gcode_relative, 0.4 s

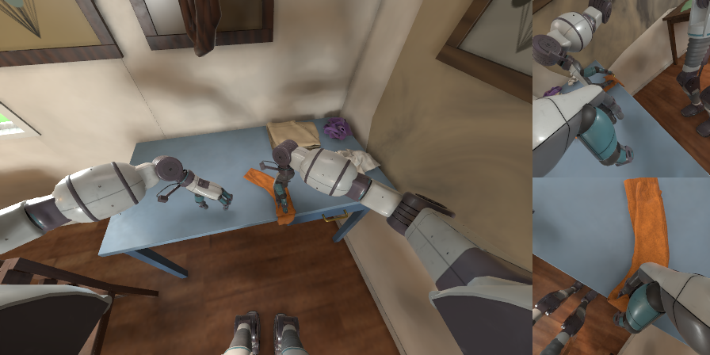R 473 -77 846, -81 -17 -56, 55 12 -83, 15, tips 21 40 153, 30 76 154, 6 76 154. L 471 217 872, -1 1 -100, -3 100 1, 62, tips 21 -17 154, 29 -99 155, 6 -99 155. Base. Head 0 52. Camera 101 0 1542, 61 0 -79, 0 -100 0

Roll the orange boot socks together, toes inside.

T1 G91 G1 X4.8 Y1.0 Z-0.1 A0.0 B0.0 C0.0 S14.9
